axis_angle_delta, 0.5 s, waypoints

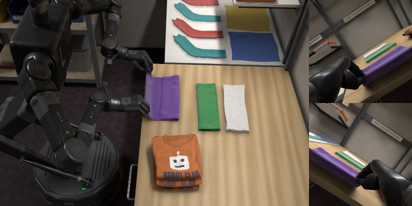R 429 -131 856, 56 16 -81, 82 6 58, 0, tips 15 45 124, 22 55 127, 3 50 126, -12 43 119, -27 49 110. L 431 112 860, 56 -17 -81, -81 6 -58, 0, tips 16 -37 125, 22 -51 126, 4 -50 127, -12 -42 119, -28 -49 109. Base. Camera 514 -1153 2009, -3 68 -74, 100 4 0

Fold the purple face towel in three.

right position: 2.5 0.1 1.7; rotation: 0.00 1.00 -0.01 17.6; thumb: 0.6 4.3 -2.7; index: -0.4 -3.0 -1.5; middle: 0.2 -1.4 -0.8; ring: 0.1 0.0 0.1; little: 0.0 0.0 0.0
left position: 2.6 0.0 1.7; rotation: -0.01 1.00 0.00 17.6; thumb: 0.6 -4.7 -2.8; index: -0.4 2.8 -1.5; middle: 0.1 1.6 -0.9; ring: 0.0 -0.1 0.0; little: 0.0 -0.1 0.0
base: 0.0 0.0 0.0
